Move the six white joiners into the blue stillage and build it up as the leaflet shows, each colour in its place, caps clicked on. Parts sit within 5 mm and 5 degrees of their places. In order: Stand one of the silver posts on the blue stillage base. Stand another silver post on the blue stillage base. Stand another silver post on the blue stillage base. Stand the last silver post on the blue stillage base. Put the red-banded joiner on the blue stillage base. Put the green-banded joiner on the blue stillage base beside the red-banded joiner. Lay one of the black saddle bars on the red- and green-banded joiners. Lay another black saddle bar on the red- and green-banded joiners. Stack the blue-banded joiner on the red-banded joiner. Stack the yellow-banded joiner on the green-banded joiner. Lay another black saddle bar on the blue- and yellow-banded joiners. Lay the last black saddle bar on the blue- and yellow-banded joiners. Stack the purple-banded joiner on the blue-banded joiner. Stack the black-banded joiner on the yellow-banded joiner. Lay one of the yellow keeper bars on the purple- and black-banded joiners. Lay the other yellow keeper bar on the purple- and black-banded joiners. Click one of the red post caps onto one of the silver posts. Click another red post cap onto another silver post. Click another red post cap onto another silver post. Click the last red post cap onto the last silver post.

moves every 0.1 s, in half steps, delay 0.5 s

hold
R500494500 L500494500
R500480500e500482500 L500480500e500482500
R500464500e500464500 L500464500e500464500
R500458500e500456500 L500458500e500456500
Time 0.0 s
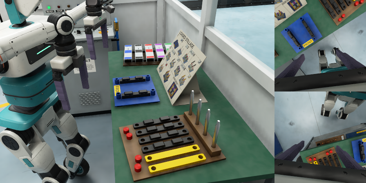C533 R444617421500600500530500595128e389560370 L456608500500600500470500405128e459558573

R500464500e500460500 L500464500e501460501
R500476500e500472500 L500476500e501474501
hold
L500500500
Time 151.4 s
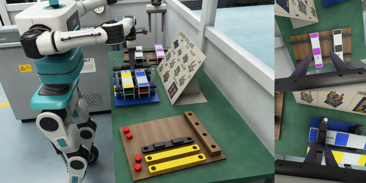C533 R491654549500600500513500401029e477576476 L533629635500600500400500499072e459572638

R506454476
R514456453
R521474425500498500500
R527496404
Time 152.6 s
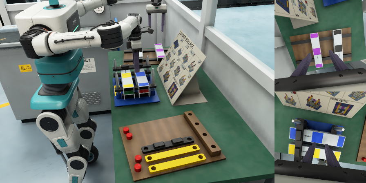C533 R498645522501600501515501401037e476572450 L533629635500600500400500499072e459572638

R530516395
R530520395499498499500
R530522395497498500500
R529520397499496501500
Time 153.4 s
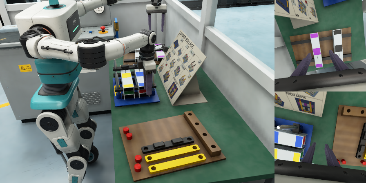C533 R511651476500600501518501402037e463575419 L533629635500600500400500499072e459572638

R531520397500498500500e488506487
R530520398499496499500e493506493
R525518411e497508497
R521516425
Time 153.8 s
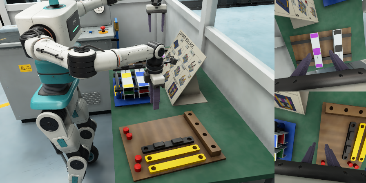C533 R518656454500600500521501402037e457578411 L533629635500600500400500499072e459572638

R517510444499498499500
R511508461
R507504481
hold
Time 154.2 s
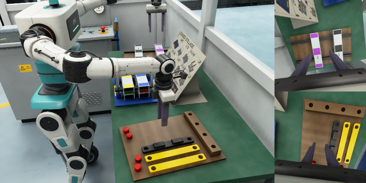C533 R524660431500600501523501403037e454580408 L533629635500600500400500499072e459572638

hold
hold
R500512500
R500526500
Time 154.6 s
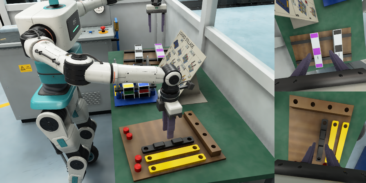C533 R528663418500600500524500403037e455582408 L533629635500600500400500499072e459572638

R500542500
R500548500
R499546499
R500538500500500500500
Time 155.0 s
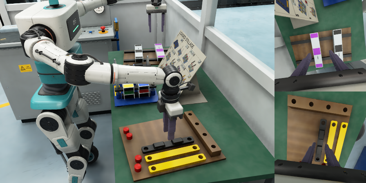C533 R528663417500600500524500403037e455582408 L533629635500600500400500499072e459572638

R500528500
R501518501
R500508500
hold
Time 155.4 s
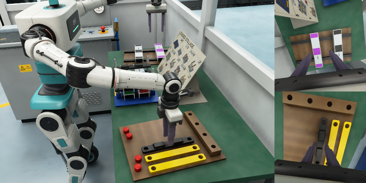C533 R528671417500600500524500403037e456586409 L533629635500600500400500499072e459572638

R500500500500500500463
R500500500
hold
hold
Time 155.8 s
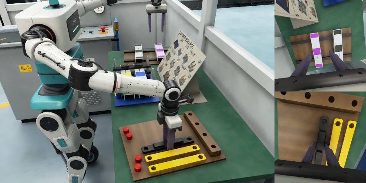C533 R528678417500600500524500403037e456589411 L533629635500600500400500499072e459572638

hold
hold
R500498500
R500486500
R500470500
